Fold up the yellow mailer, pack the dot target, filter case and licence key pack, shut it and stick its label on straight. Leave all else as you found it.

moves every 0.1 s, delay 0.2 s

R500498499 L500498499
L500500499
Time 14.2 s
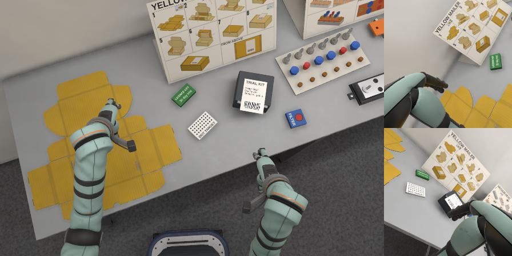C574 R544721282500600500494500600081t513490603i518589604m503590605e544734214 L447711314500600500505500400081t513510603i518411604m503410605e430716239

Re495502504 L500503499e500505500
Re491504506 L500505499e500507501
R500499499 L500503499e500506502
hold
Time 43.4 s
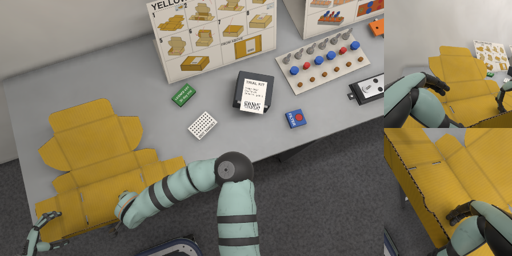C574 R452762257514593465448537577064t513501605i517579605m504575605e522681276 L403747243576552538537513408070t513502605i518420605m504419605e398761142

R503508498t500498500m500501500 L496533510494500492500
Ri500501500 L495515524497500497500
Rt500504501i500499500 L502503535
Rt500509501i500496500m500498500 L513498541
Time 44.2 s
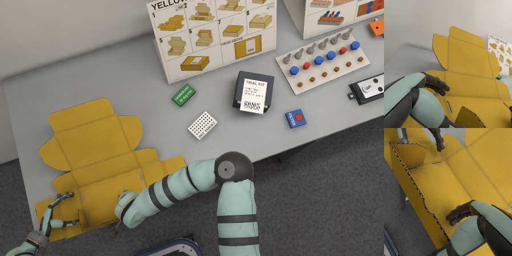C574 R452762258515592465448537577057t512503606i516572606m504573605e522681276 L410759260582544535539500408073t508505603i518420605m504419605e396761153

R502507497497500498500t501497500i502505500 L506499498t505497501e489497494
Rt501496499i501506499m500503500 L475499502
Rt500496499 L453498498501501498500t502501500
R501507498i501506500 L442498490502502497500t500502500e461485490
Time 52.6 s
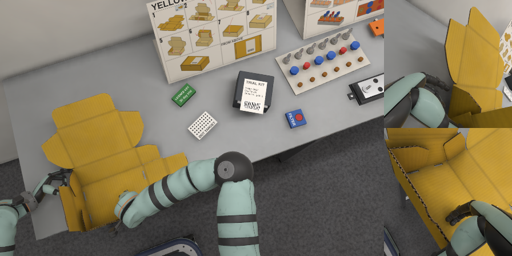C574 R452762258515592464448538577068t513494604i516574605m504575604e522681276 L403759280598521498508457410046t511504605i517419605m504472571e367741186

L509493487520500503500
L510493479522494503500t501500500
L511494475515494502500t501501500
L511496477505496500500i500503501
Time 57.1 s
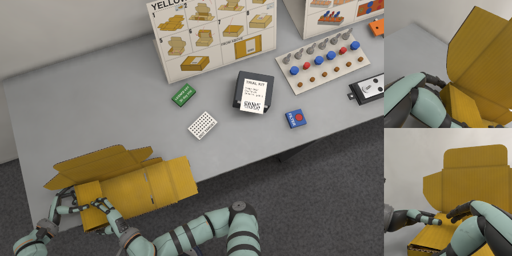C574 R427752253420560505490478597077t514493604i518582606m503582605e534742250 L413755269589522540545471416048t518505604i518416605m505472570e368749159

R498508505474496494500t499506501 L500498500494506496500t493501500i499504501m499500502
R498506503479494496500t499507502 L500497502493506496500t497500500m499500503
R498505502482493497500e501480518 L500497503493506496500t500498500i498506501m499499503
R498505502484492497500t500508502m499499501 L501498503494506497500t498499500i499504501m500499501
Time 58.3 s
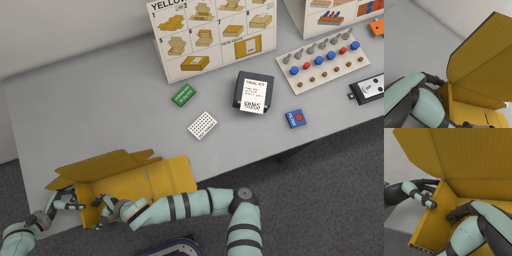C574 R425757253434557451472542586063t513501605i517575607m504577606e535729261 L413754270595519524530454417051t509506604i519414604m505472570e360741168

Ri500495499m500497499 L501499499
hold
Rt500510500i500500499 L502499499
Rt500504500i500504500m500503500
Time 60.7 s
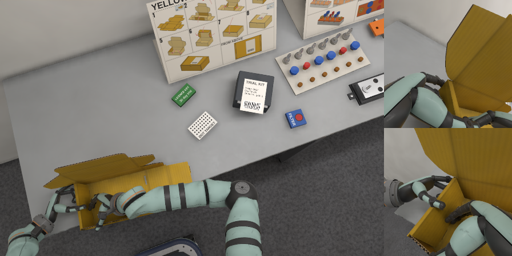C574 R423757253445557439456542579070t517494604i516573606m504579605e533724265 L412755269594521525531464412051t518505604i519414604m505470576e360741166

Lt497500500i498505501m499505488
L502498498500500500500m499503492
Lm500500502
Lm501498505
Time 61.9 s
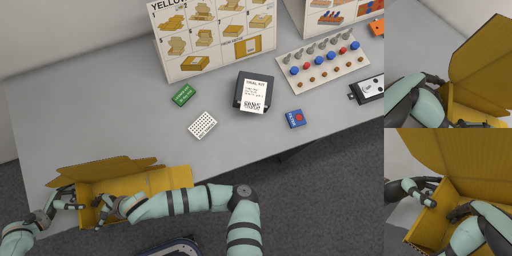C574 R424758254439554443466547581076t517491603i517580606m504579605e533726263 L413754270596518523529450419050t508505604i519412604m505472570e358738169

R495503499500483499500 L504499499m500500503
R493503498500484501500 L505499499
R492503496501485502500 Lm500499504
R493502496503486503500 L505499499
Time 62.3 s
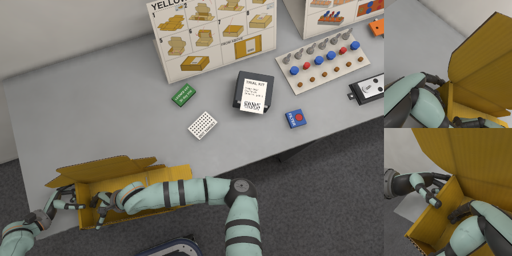C574 R423758254451555432451547573077t519491603i514581605m504579605e531721266 L413754270595519523530450419050t508505604i519412604m505473570e358738169

R494501496503488504500 Lm500498505
R496500497504490503500 L505499499m500497504
R495500497505490503500 L506500499501500500500
R495499496505490504500 Lm500496505
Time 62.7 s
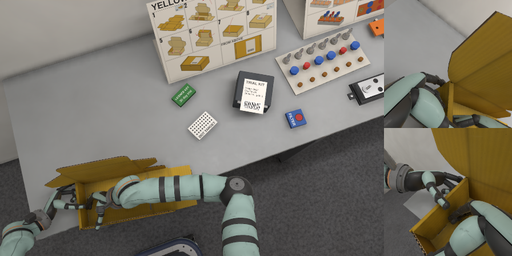C574 R422758253460557428439542567077t521490603i512580605m503579605e528720267 L413754270595519523530450419050t508505604i519412604m505473571e358738169

R495499496504492504500
Lm500496507
L506500499m500497509
hold
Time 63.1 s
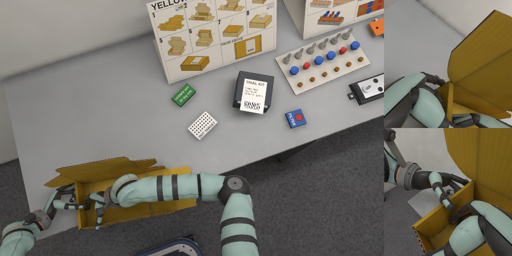C574 R421757253464560428434538565074t523491603i510577605m502578605e527719267 L413754270595519524530450418050t508505604i519412604m505472570e358738169

hold
R498501497500498502500 L507504498511501505500m499497510e512514493
R499501497499500501500 L507507496521501509500
R499501497498501501500 L507508495522500509500m499496509
R500501498498502501500 L507509495519500509500
R500502498499502501500 L507510496516500508500m500496505
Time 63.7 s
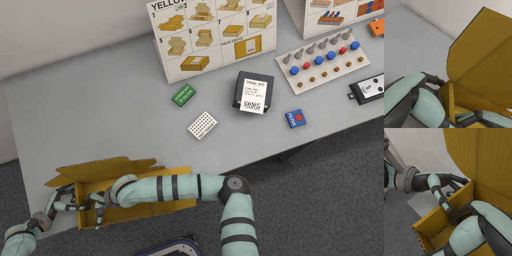C574 R421757253463559428436539566074t522492603i511578605m502578605e527720267 L412755269594522527532470410051t516506604i518413604m504473572e362743164

R500502499499502500500 L507510497514500506500m501496502
R501501500499503500500 L507510497512499504500m501497498
R502501501500504501500 L507510498508499503500m501499496
R503502501500506501500 L506506499498499500500m501501494
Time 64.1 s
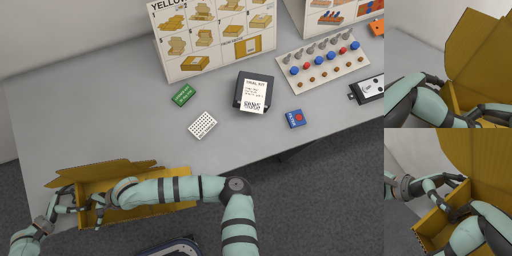C574 R421758252459557429441542569074t520492603i514579605m503579605e528720267 L412756269592524530533490406051t532505603i517412604m505471574e365746161

R504502501500508500500 L505502501488499495500m500503499
R505502501501510500500 L504495502477499489500
R506502500502511501500 L503491503470499486500
R505502500501507501500t492504501i500502500m500503500 L501493502479499491500t495496501i498508502m499500501
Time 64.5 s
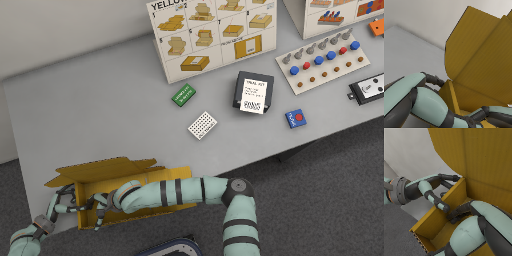C574 R422758253451557434449543574074t519493603i517580606m504579605e531722266 L412756269594522527532474409053t523507604i518413604m505471570e360741165

R503502500501502500500t491505501 Lt497499500i498505501m499500501
Rt490506501
Rt489508502 Li498504501
R501499499500500500500t489509502 L501498499
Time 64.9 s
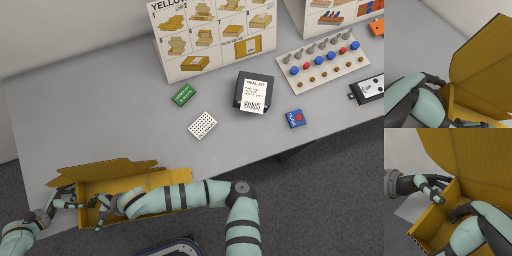C574 R423758253445556438455543579078t518491603i517582605m504582605e532724265 L412754270596518523529449419048t510504604i519415604m504472571e357737169

Rt489511502
Rt490511501
Rt491512501
Rt492512501
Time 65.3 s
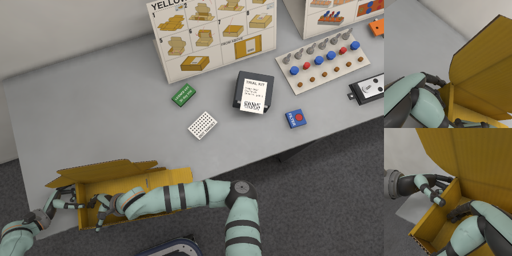C574 R423757252445556438455543578077t513493604i517582606m504582605e532723265 L412753270596518523529450419049t508505604i519415605m504472571e357737169

Rt492512501
R502503501502500500500t492512501 L502500499
R504505502503500500500t492513501
L502500499
hold
Rt490514501
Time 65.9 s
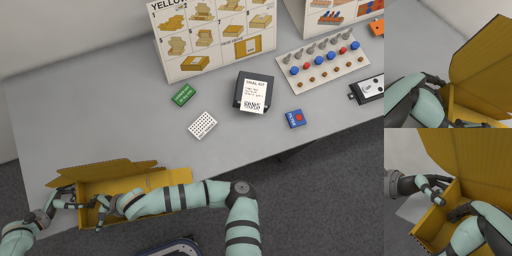C574 R423757252445557439455542579076t514494604i517582606m504582605e532724265 L412753270596518523529450419049t508505604i519415605m504472571e357737169

Rt490514500
Rt490515500
R502503502
R502501502t489515501
R503501502
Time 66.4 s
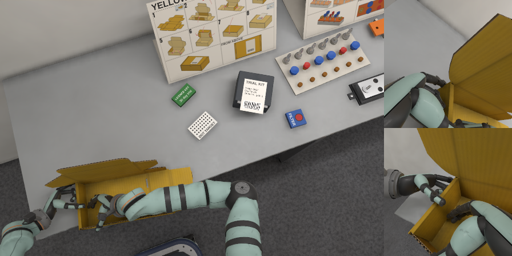C574 R423757252445557439456542579074t514496604i517582606m504582605e532724265 L412754270596518523529450419049t508505604i519414604m504472571e357737169

R503502502502498501500 L502500499499499500500
R502502502502497501500 L501499498499498500500
R503503503501496500500 L501499497500497500500
R503503503501495500500 L501500497500495500500
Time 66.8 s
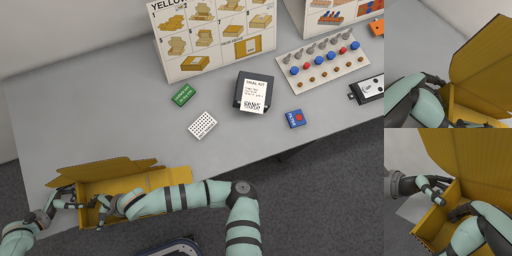C574 R423756252446557438454541578073t512497604i517582606m504582605e533723265 L412754270595519524531449419049t508505604i519414604m504472571e357737169

R503503502501493500500 L500500497500494500500
R504503502501492500500 L500500496500493500500
R504503503501491500500 L500499495500491500500
R503503503501493500500t492511500 L501499496500493500500
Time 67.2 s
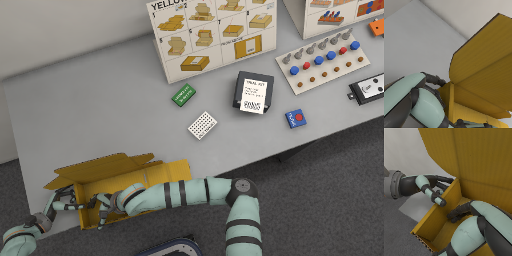C574 R424756253452557433447542574072t512498605i517582606m504582605e532720267 L412754269593518533538450422049t508505604i520413604m504472571e358739166

hold
hold
R506501494t493510501 L499499505
R510498488502500500500 L496499510499501499500
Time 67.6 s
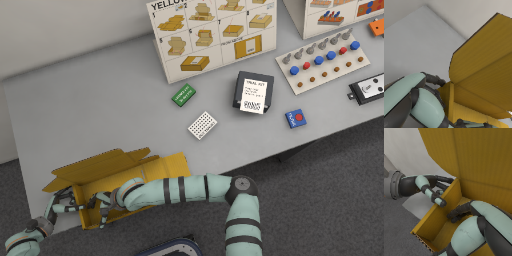C574 R424756253456557431443542571072t512498604i517582606m504582605e532719267 L411754269590519538542450424050t508505604i520413604m504472571e360741164

R511494491504499499500 L490499509496504498500m501500500
R510489497508497496500t497502500 L481499505492508496500
R510483502517494490500t505493500 L474496503490513495500
R511480503522492487500t507490499 L473492502490516495500
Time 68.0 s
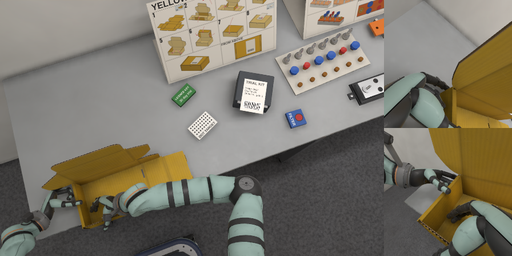C574 R429754250459563434443539572062t505507606i517582606m504582605e534716268 L406754272593517531535443426047t508505604i517419605m505472571e355735169

R508486502516494491500 L483492500494511496500
Rt504495499
R502498500
hold
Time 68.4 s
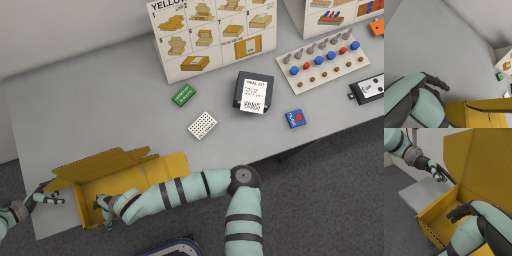C574 R432749252473580447442530576072t512498605i517582606m504582605e531707272 L399752272598514515520435427047t508505604i517419605m505472571e352729174

Rt500499500
L501499500
hold
L502499499
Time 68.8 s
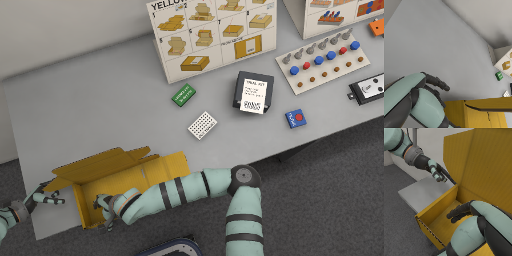C574 R432749252473580447442530575073t513496605i517582606m504582605e531706272 L399752272598515515521435427047t508505604i517419605m505472571e352729174

hold
L502498499
hold
hold
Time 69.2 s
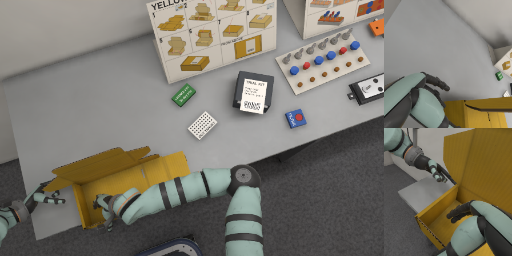C574 R432749252473580447442530575073t513496605i517582606m504582605e531706272 L399752272598515515521435427047t508505604i517419605m505472571e352729174

R502497505511496493500 L499479502516499511500t505494501i500505500m499476528
R504495511522493487500 L498461504532498523500t505488501i500511500m498457534
R508495516525492486500 L500458502537499526500t504492501i500503500
R512496520523492486500 L503459500537501525500t502492501i500503501m499477510
R518497522519494489500 L504450501534506520500t500501500i500501500m500491502
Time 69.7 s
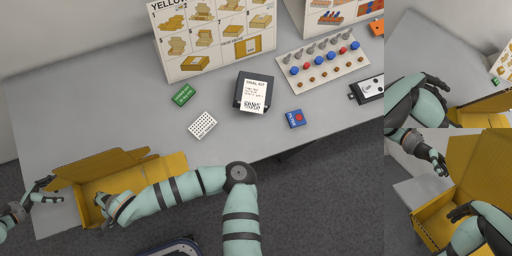C574 R434749256487592464440522577073t513496605i517582606m504582605e525698275 L398742274593530523533466412050t512498605i517426606m504446601e350728170

R522500521514496492500 L503442502531512516500t500499499m500497500e500498507
R522512517507497495500 L503445503529514514500t500500499i500501499e504503514
R520525511502499498500 L504454504528515512500t500498499i500502499
R517533507 L506466505526514509500t500494500i500503500m500502500
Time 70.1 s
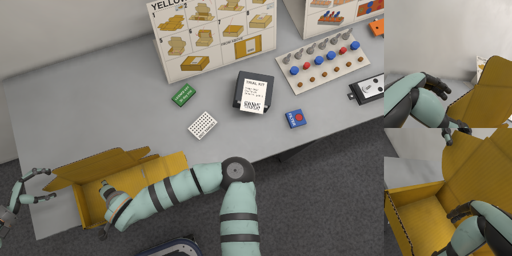C574 R442750266503599488436512576073t513496605i517582606m504582605e528694275 L399721275585542531523522405054t513495605i517428606m503430606e351728171

R513535503 L509477507524512508500t501481498i500512499m500506499
R508528501 L515490508521510506500t500499500i500501500m500499500
R503518500 L521499509517507505500i500498500m500498500
R502514498 L525506509513505505500
